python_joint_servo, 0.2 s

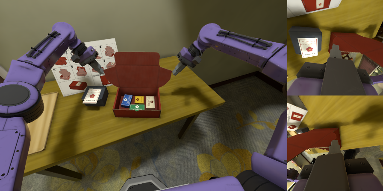R joints 130 47 48 76 -11 -86 50, 593 -262 198, 9 47 -88, -16 -87 -47, 0. L joints 107 11 61 25 6 -114 41, 665 134 200, -8 -46 -88, -15 -87 47, 0. Torso joints 636. Base. Camera 128 -13 569, 66 -11 -75, -16 -99 0
right.servo_j([2.260, 0.812, 0.829, 1.332, -0.195, -1.510, 0.866])
right.gripper.move(0.000)
left.servo_j([1.868, 0.184, 1.063, 0.444, 0.105, -1.993, 0.722])
left.gripper.move(0.000)
torso.move(0.636)
base.move(0.000, 0.000, 0.000)

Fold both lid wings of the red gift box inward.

right.servo_j([2.258, 0.799, 0.833, 1.338, -0.198, -1.494, 0.874])
left.servo_j([1.877, 0.184, 1.058, 0.476, 0.096, -1.964, 0.726])
